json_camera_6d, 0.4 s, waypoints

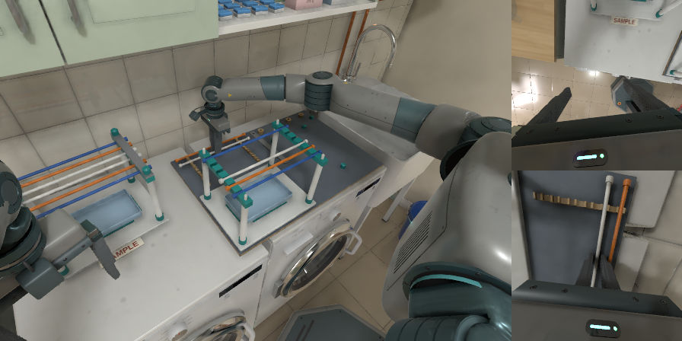R -153 -77 1079, -7 71 70, -60 -59 54, 18. L -286 209 433, -7 71 70, 57 -54 61, 128. Base. Camera 736, 7 -71 -70
{"right": {"position": [-0.153, -0.077, 1.079], "rotation": [-0.798, 0.383, -0.466, -0.599, -0.592, 0.540], "gripper": 0.018}, "left": {"position": [-0.286, 0.209, 0.433], "rotation": [-0.816, -0.443, 0.372, 0.575, -0.545, 0.611], "gripper": 0.128}, "base": [0.000, 0.000, 0.000]}

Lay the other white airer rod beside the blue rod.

{"right": {"position": [-0.153, -0.077, 1.080], "rotation": [-0.798, 0.384, -0.465, -0.599, -0.591, 0.540], "gripper": 0.007}, "left": {"position": [-0.286, 0.209, 0.433], "rotation": [-0.816, -0.444, 0.371, 0.574, -0.544, 0.611], "gripper": 0.128}, "base": [0.000, 0.000, 0.000]}
